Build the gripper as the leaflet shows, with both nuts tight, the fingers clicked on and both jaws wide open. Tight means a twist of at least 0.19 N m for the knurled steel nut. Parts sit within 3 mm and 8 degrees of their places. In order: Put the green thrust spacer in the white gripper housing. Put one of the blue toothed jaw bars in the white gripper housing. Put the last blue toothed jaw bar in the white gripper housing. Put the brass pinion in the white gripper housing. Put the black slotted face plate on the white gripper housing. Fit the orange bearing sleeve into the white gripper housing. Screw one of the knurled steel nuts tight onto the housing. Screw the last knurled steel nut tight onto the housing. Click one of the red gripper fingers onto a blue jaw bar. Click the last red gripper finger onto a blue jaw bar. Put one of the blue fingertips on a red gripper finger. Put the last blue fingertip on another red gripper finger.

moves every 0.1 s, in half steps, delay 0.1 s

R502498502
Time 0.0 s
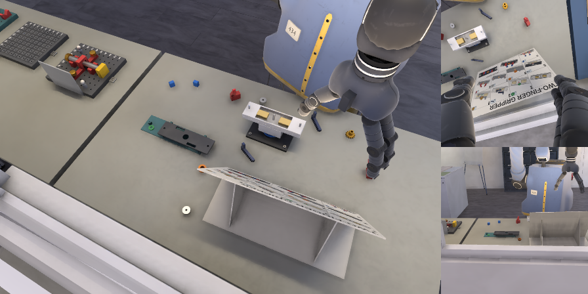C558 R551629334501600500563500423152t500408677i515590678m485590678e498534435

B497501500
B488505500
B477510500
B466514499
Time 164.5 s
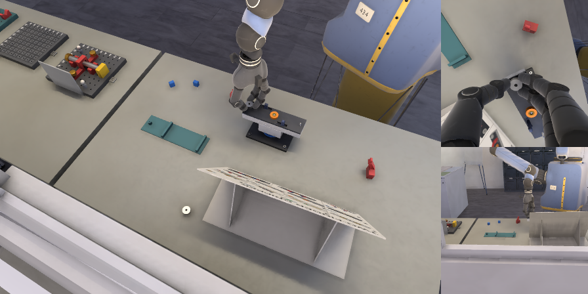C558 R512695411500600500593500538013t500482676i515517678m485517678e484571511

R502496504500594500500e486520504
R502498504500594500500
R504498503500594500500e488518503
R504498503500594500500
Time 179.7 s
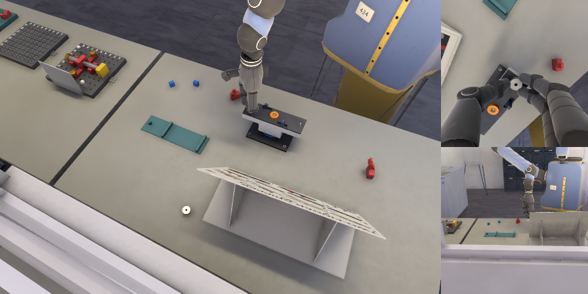C558 R513695411500600500499500600013t500481676i515517678m485516677e489564510

R500498502500594500500
R500498502500594500500e486520500
R500498504500594500500
R500498504500596500500
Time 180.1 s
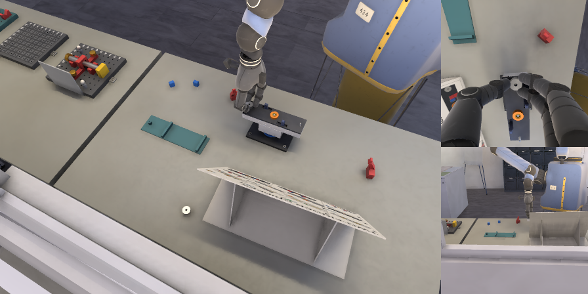C558 R512695411500600499572500570013t500481676i515517677m485516677e485568511

R500498504500594500500e488520501
R500498504500594500500
R502498504500594500500e488518501
R502498504500594500500
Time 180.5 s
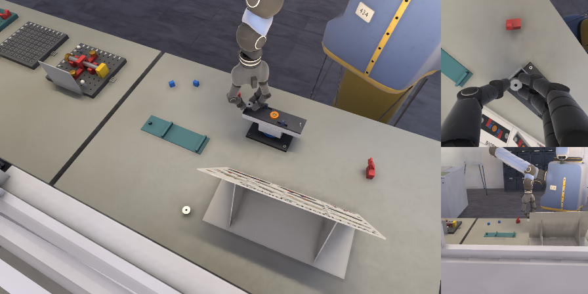C558 R512695411500600499599500514013t500481676i515516677m485517677e484571512

R502496504500594500500
R502496504500596500500i500495498e488520503
R504498503500596500500
R504498503500594500500e490516501
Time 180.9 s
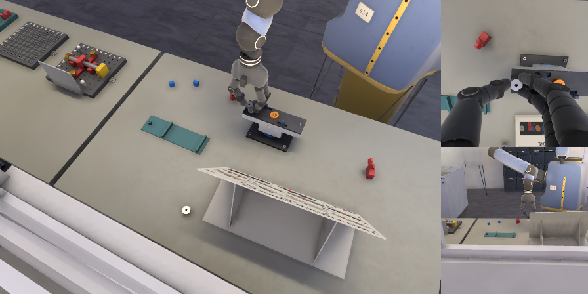C558 R512695412500600500577500437013t500482676i515517677m485518678e481576512

R504498502500594500500
R506496501500594500500e488518501
R504496502498594500500
R504498502498594500500e490516503
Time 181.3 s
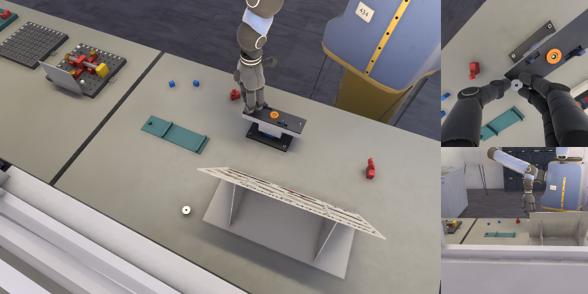C558 R512695412500600500517500401013t500482676i515517677m485518678e478580512

R506498499500594500500
R506498499500594500500t500507497i500494498m500492497e496510498
R504498500498582500500t500502499i500498499m500497499e510484503
R504498500498566500500t500499500i500501500m500501500e510480503
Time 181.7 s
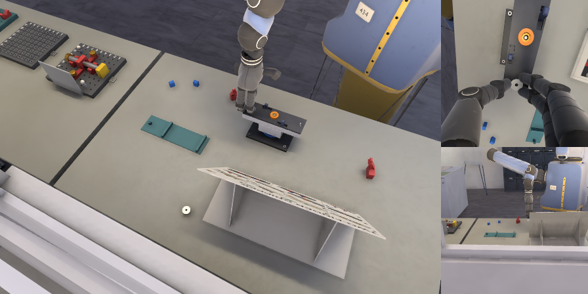C558 R513695412500600500451500413014t500482676i515518677m485518678e479579512

R502498500500538500500t500498500i500502500m500502500
R502498500500514500500t500497500i500503500m500503500
Rt500497500
Ri500502500
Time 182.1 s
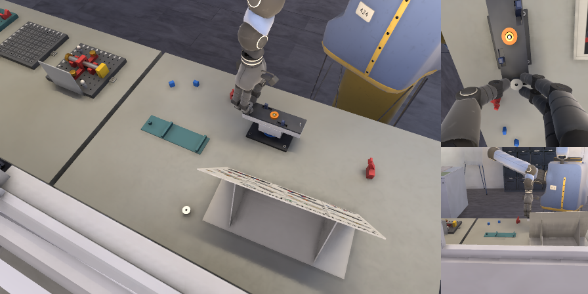C558 R513695412500600500436500423018t500480676i515521678m485521678e479578512

R502498500500494500500
R502496500500472500500i500501500
R502496500500448500500t500499500i500501500e504494502
R502496500500426500500
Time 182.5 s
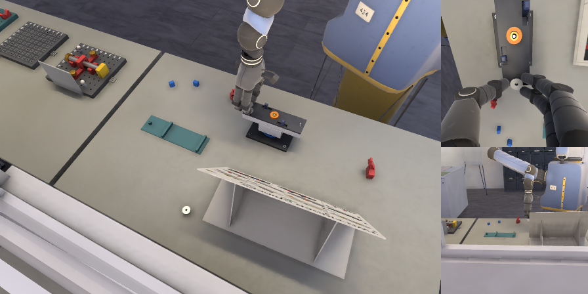C558 R513695412500600500453500412022t500478676i515522678m485522678e480577512

R502496500500410502500t500499500m500501500e508488501
R500498500502406502500t500498501
R502496498502406500500e508486499
R502498498500406500500
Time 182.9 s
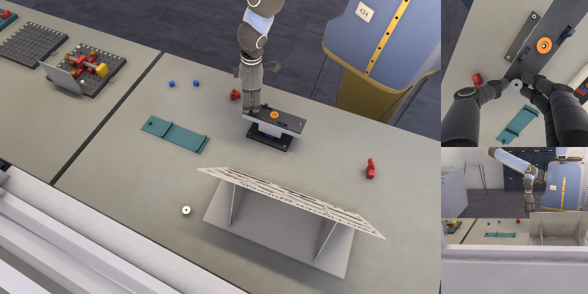C558 R513695412500600500522500402024t500476676i515523678m485523678e482574512

R500498500500404500500e508486501
R502498500502404500500
R502496498500406502500e512484497
R502498498500406502500
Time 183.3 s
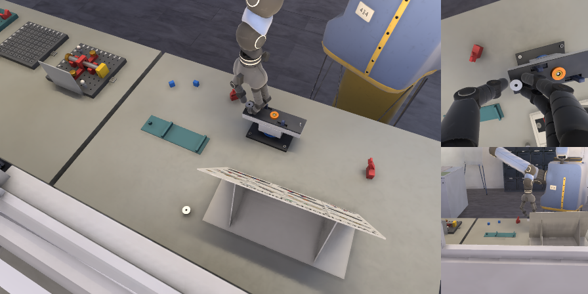C558 R512695412500600500581500442024t500476677i515523678m485522678e484570512

R502496498500404500500e510486499
R502498498500406500500
R504498498500406500500e512484497
R504498500502406502500
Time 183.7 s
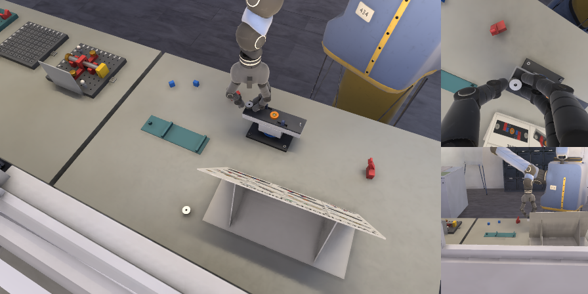C558 R512695412500600500599500511024t500476677i515523678m485522678e487566511

R504496498500404502500
R504498498500404500500e512486499
R504498500500406500500
R504496500500406502500e514484496
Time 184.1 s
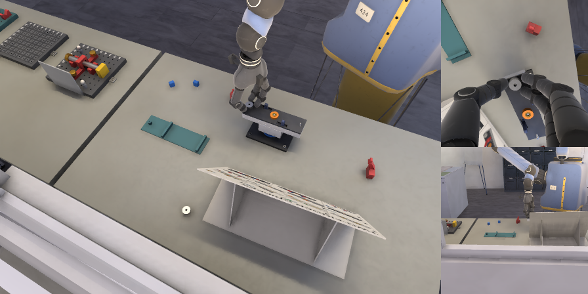C558 R512695411500600500567500574024t500476677i515523678m485522678e490562510

R504498500500404502500
R506498497502404500500e513484494
R504498500502410500500t500505500i500496500m500495500
R504498500500422500500e492508501
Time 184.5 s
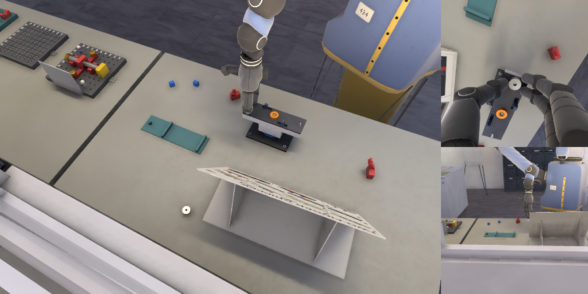C558 R513695411500600500501500600023t500477677i515522678m485522678e494558509

R504498500500442500500t500505500e478522505
R502500500500470500500t500499500i500496500m500495500
Ri500496500m500495500
Rm500501500
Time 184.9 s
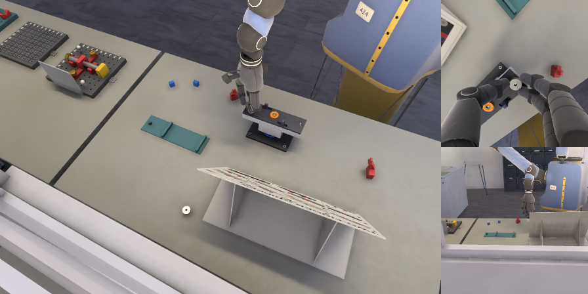C558 R513695411500600500474500597016t500478677i515518678m485517678e492560509

Rt500503499i500500499m500499499
R504500498500508500500t500511496i500495498m500494497
R502498500500532500500t500518493i500490496m500487495
R502498500500558500500t500516494i500489496
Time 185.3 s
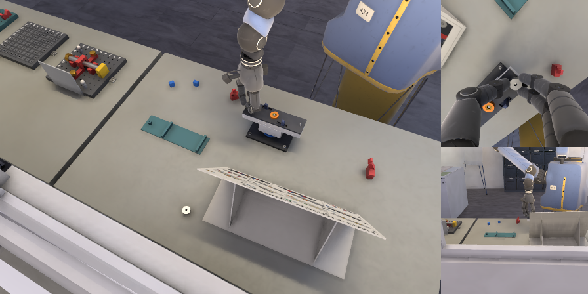C558 R513695411500600500479500598014t500481676i515517677m485516677e492560509

R500498500500578500500t500514495m500490497e486520504
R500498502500590500500t500516494i500488496m500489496
R500498502500596502500t500517493i500487495m500487496
R500498502500596502500t500518492m500488495e482520504
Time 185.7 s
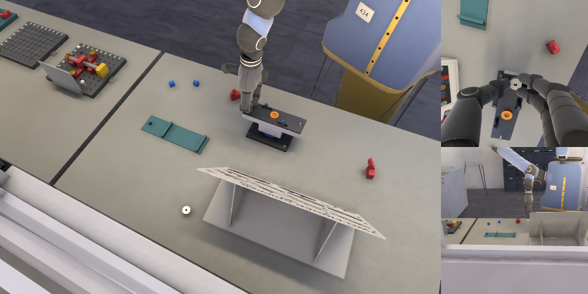C558 R512695411500600500548500588012t500481676i515516677m485514677e488565510

R500498502500596500500
R500498504500594500500e485520506
R500498504500594500500
R500498504500596500500e487518506
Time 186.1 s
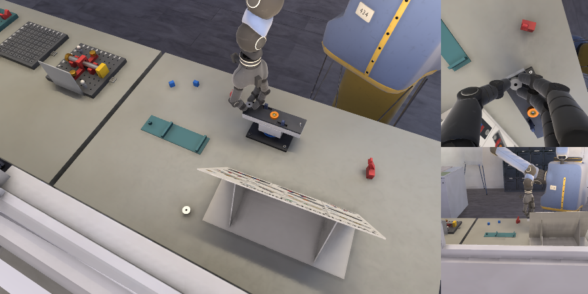C558 R512695411500600500594500534012t500481676i515516677m485514677e485569511

R501496506500596500500
R503496506500596500500
R503498506500594500500e486520504
R505496505500594500500
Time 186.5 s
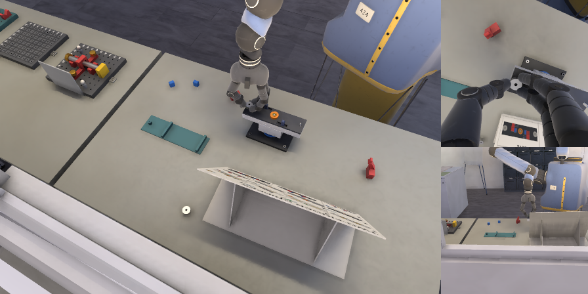C558 R512695411501600500596499471012t500482676i515517677m485515677e483573512

R505496505500596502500e490518501
R505498505500596500500
R506496503500594500500e488518501
R506496503500594500500
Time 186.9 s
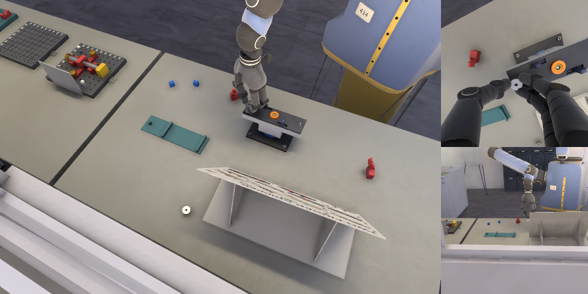C558 R512695412500600500544500410012t500482676i515517677m485516677e480577513

R506498503500596500500e492516501
R506496501500596500500
R506496501500594500500t500516493i500485494e490518499
R506498501500588500500e500498500
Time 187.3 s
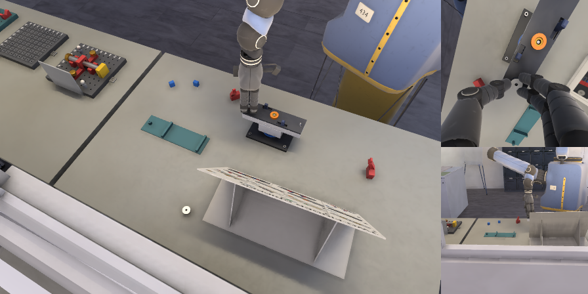C558 R513695412500600500482500402012t500482675i515517677m485516677e479579512

R506498499500578500500e512478499
R504496500500556500500m500484494
R500496502500526500500i500489496
hold
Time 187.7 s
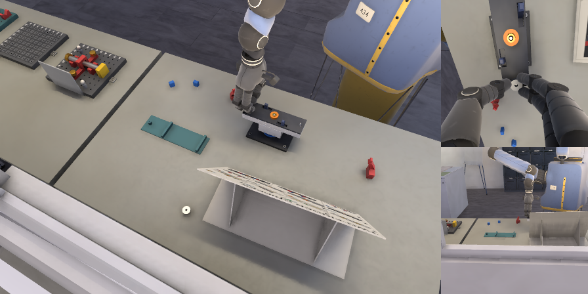C558 R513695412500600500437500422011t500482675i515514677m485518678e480577512

R500498504
hold
Rt500509497i500495498m500489497
Rt500501500i500499500m500499500
Rt500499500i500501500m500501500
Rt500497500i500502500m500502500
Rt500496500i500504500m500503500
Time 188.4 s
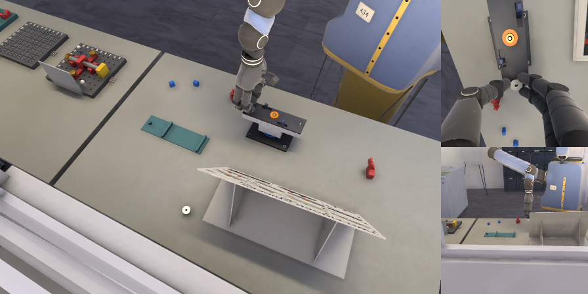C558 R513695412500600500437500423015t500480676i515516677m485521678e480577512

hold
R500498502t500499499i500502499
hold
R504498500500490502500i500499499
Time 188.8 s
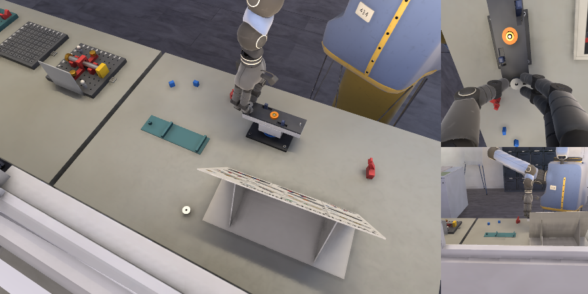C558 R513695412500600500436500423021t500478675i515521677m485523679e480577512

R502496500500466502500i500498499e504492500
R502496500500440500500
R502496500500420500500i500497499e506488503
R500496500502408500500
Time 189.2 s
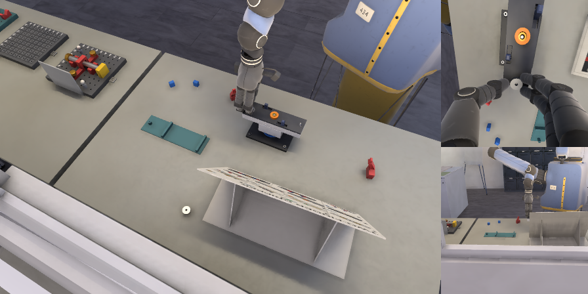C558 R513695412500600500473500404021t500478675i515520677m485522678e481575512

R502496500502404500500m500501500e510486499
R502498500500404500500
R502498498500404502500i500498500e508486501
R500498498500412502500i500499501
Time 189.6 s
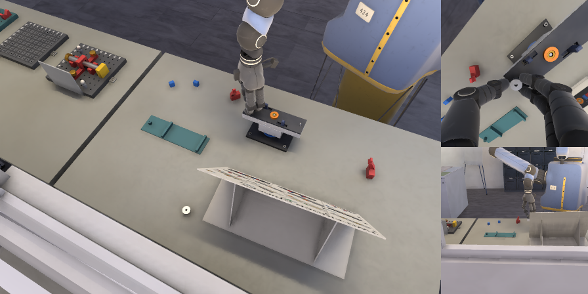C558 R512695412500600500536500407020t500478675i515519676m485523678e483572512

R500500498502426500500e506490497
R500500498500450500500t500501502i500504502m500494500
R500498500500478500500i500504501m500495500
R502498502500494500500t500502501m500495500
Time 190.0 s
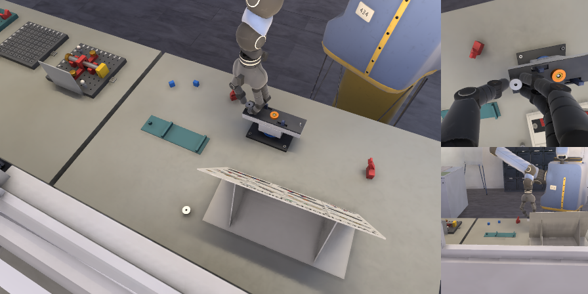C558 R512695412500600500575500434019t500478676i515520678m485520678e485569512

Rt500505500m500498500
Rt500505500m500499500
Rt500504499i500497499m500496499
Rt500514493i500488496m500487495
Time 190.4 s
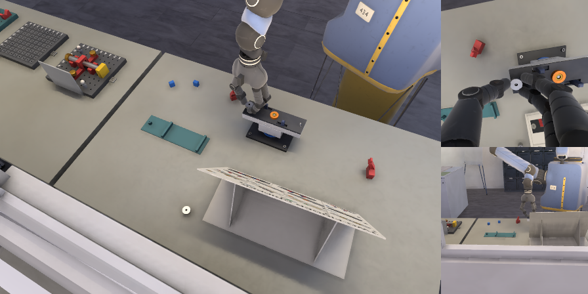C558 R512695412500600500576499435017t500481677i515521678m485519678e485569512

Rt500525487i500479492m500478491
R504500500500510502500t500529484i500478491m500475489
R504498500500532500500
R504498502500550500500e494510501
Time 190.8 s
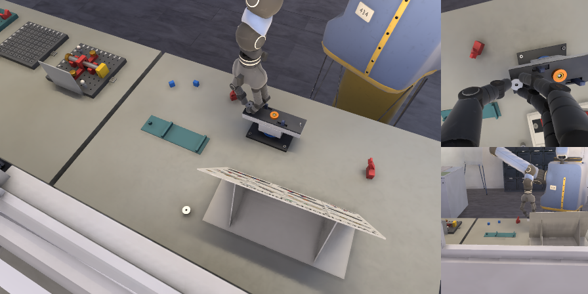C558 R512695412500600500568500427011t500483676i515517677m485516677e484570512

R504498502500556500500
R504498502500556500500
R502498500500556500500
R502498500500556500500i500483493m500473489e494510499
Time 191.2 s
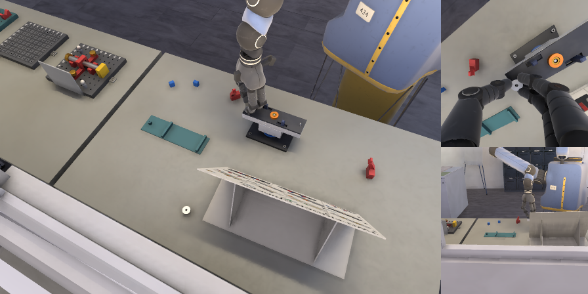C558 R512695412500600500538499408010t500484675i515514676m485518678e483572513

R502498498500556500500
R500498498500556500500
R498498498500552500500i500489495m500474489
R496498498502544500500i500491495m500470486
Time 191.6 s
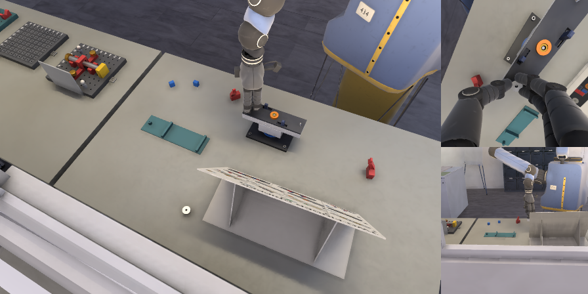C558 R514695412500600499495499400008t500484675i515509675m485520678e481575513

R494498501502536500500e498504498
R494500501500530500500i500489494m500472489
R494500501500522500500
R494500501502514500500
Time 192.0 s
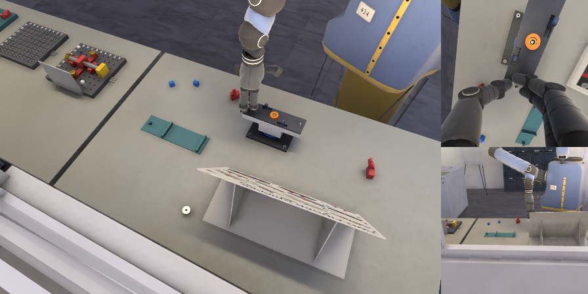C558 R514695412500600499474499403006t500484675i515504671m485521679e481575513

Ri500495498m500471487
hold
R494502501500502502500
hold
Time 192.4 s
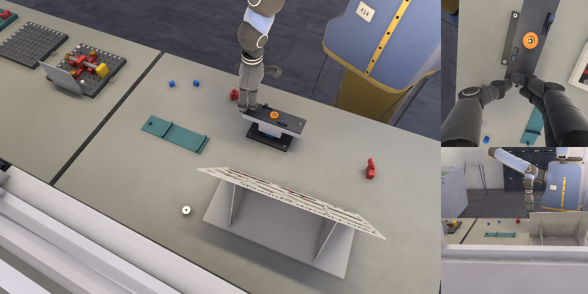C558 R514695412501600500472500404005t500484675i515503671m485521679e481575512

hold
Rt500516493i500498500m500483494
Rt500501500i500499500m500498500
Rt500499500i500501500m500501500
Rt500498500i500503501m500502500
Rt500498499i500505501m500504500
Rt500495500i500513504m500506500
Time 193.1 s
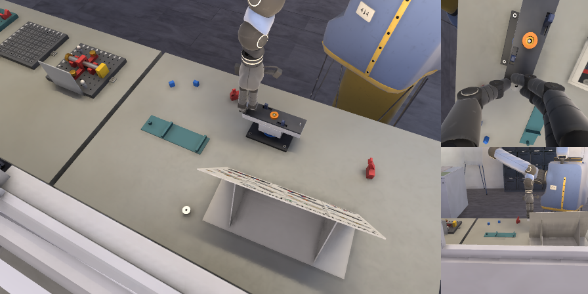C558 R514695412501600500472500404008t500481676i515502670m485522679e481575512

Rt500493500i500521506
Rt500494501i500527509m500504500
Rt500497501i500531510
Ri500535511
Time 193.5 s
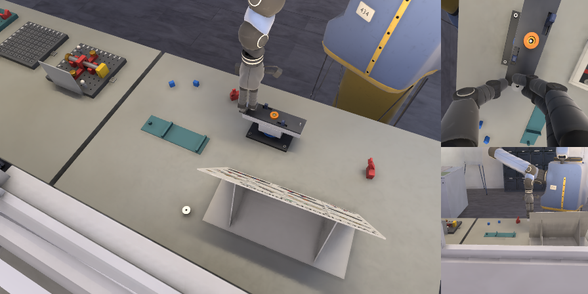C558 R514695413501600500472500404020t500474676i515506670m485527679e481575512

R492490497i500538511m500499500
R492472497i500541510m500498499
R480460484500490502500i500520504
R453452457500468502500i500491499e518474484
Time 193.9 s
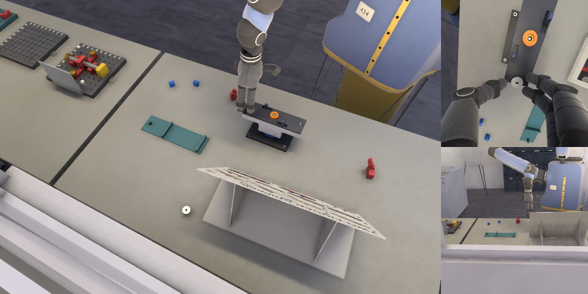C558 R511691412500600500472500404038t500474677i515543681m485526678e482573513

R428462436502450500500i500482497m500499500e520478463
R418480421502442500500i500484497e518490445
R416496418500440502500e516498434
R417504415498440502500e517502425
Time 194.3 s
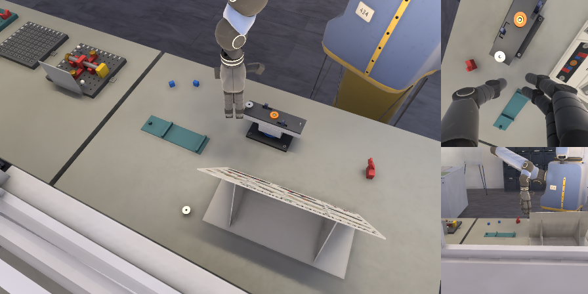C558 R498685400501600501504500400031t500474677i515529679m485525678e486570506

R419506415498440502500e520506419
R421510415498440502500i500499500e524510413
R423514413498440502500e525516406
R423518413498440504500e528522400
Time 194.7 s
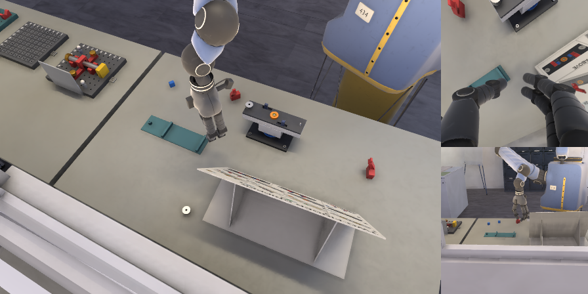C558 R479687381502600501548500412029t500474677i515526678m485525678e491570488

R427526410498438504500e533530393
R432530405498438502500e539540387
R442534402498438502500e534562383
R456540399498440504500e524592384
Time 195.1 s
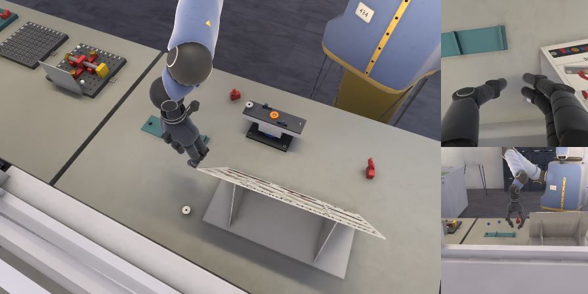C558 R460693358502600501586499449029t500474677i515525678m485525678e501579458

R476548402498448504500e521612389
R499552409498458502500e526610400
R517550427498470502500e530588418
R526544449498482504500
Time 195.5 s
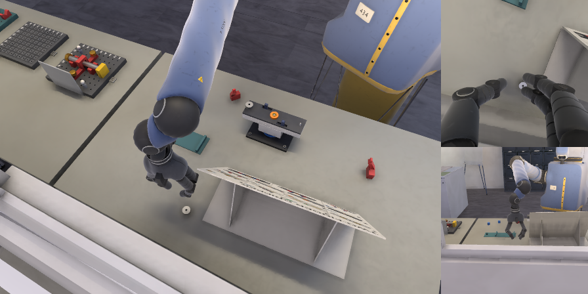C558 R456704338502600501599499483029t500474677i515525678m485525678e507599437

R524536469498490504500
R514530486
R507522495498498500500
R504510500
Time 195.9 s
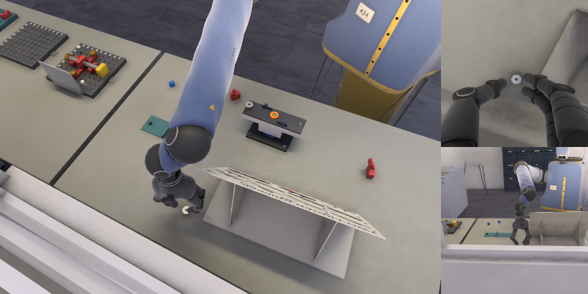C558 R460712332500600500599500490029t500474677i515525678m485525678e508604433

R504502500500500500500
hold
hold
hold
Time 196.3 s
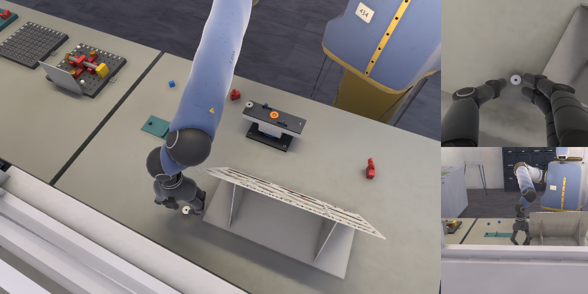C558 R460713331500600500600500490029t500474677i515525678m485525678e508604433

hold
hold
R504498502
hold
R502498502
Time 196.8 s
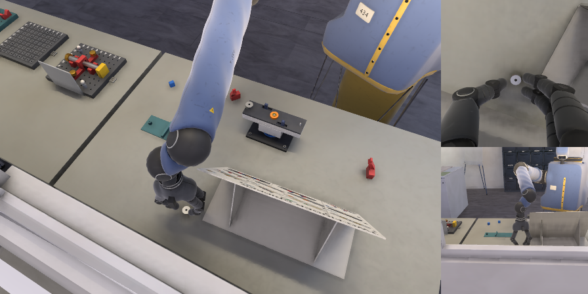C558 R460713332500600500599500490029t500474677i515525678m485525678e508604433

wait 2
R504498502
R502496502
R500494500
R502502498
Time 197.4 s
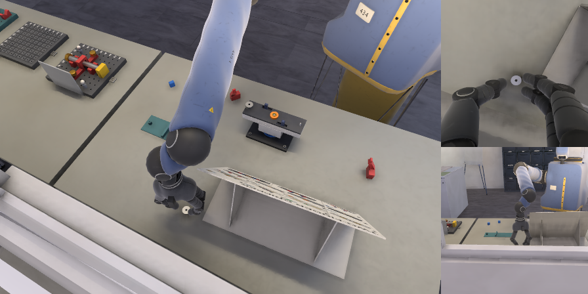C558 R459713332500600500599500490029t500474677i515525678m485525678e508604433

R504522498
R504534500
R504528502
R502514502e495532493
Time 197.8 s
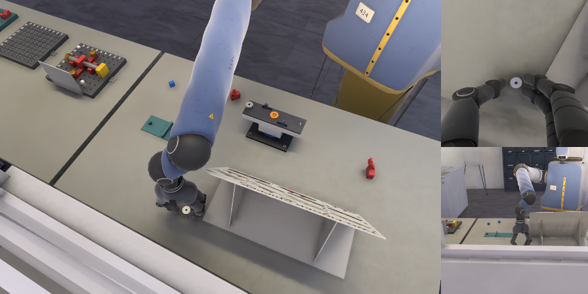C558 R460718331500600500599500490029t500474677i515525678m485525678e508607432

R502506502e497530492
Re503522490
hold
hold
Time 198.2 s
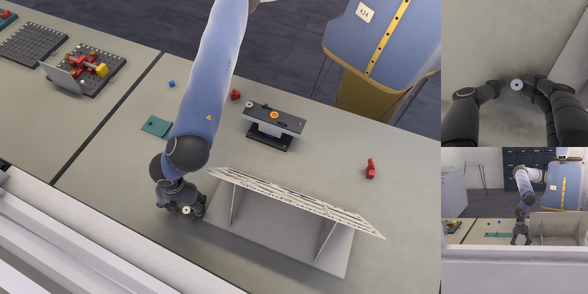C558 R459719331500600500599500490029t500474677i515525678m485525678e506610433

Rt500503500i500497500m500497500
Rt500505500i500495500m500496500
Rm500496500
Rt500505500i500495500m500496500
Rt500505500i500495500m500496500
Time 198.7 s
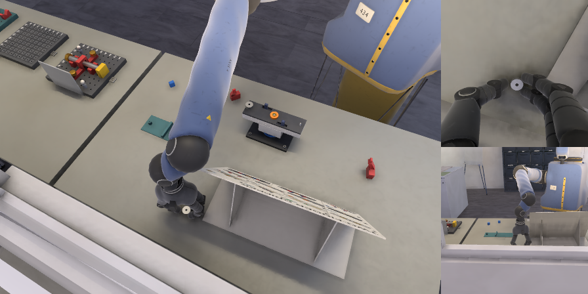C558 R459719331500600500599500490021t500478677i515521678m485521678e506610433

Rt500505500i500495500m500495500
Rt500501500i500499500m500495500
Rt500503499i500498499m500499499
Rt500507497i500495498m500497498
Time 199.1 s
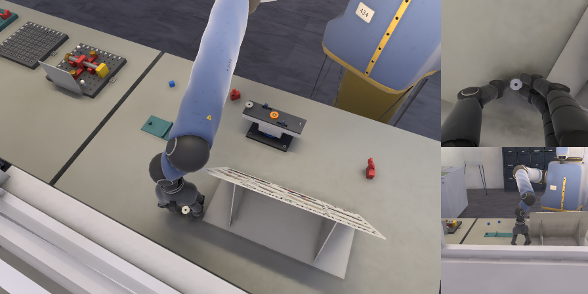C558 R459719331500600500599500490016t500480677i515518678m485518678e506610433

Rt500512495i500492497m500494497
Rt500512495i500491497m500492497
hold
hold
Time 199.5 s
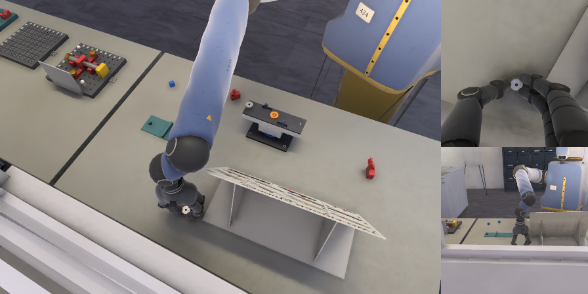C558 R459720331500600500599500490013t500482676i515518678m485518677e506610433

R502478504500496500500
R497454512500490500500
R486434536500466502500
R483428558500440500500
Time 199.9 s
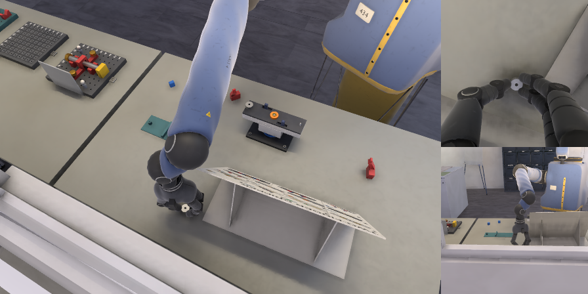C558 R459715332500600500600500493013t500482676i515518678m485518677e506607434

R494434569500430500500e471438564
R512444569500428500500e470446566
R532452567502426500500e472454568
R550454562502426500500
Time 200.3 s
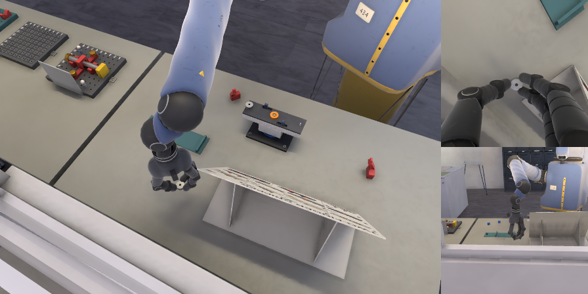C558 R458700348499600499587501549013t500482676i515518678m485518677e498587455

R562460561502428498500
R570462560502428498500e487456562
R575466555502426498500e489464556
R574470549502426500500
